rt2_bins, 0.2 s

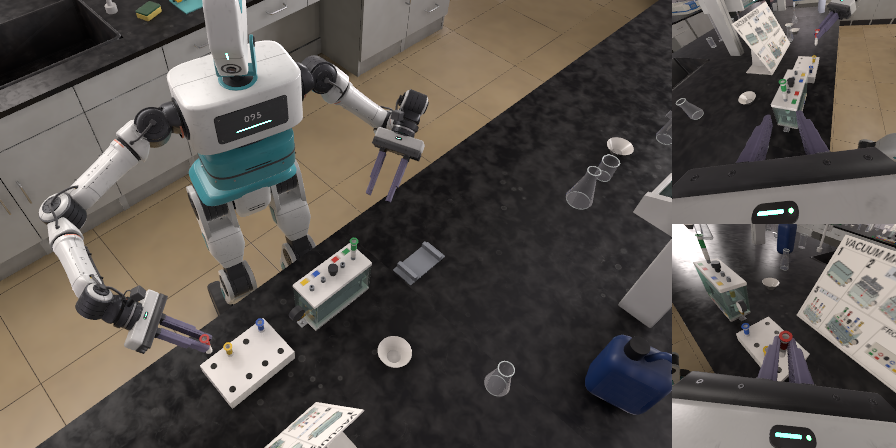R 585 -331 167, 46 68 -57, 83 -56 0, 14. L 435 227 243, 49 -66 -57, -81 -59 0, 46. Base. Camera 1233 -341 1357, -54 30 -79, 47 88 1

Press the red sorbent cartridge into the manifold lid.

0 126 145 160 128 128 130 255 128 128 128 128 128 128 164 128 128 128
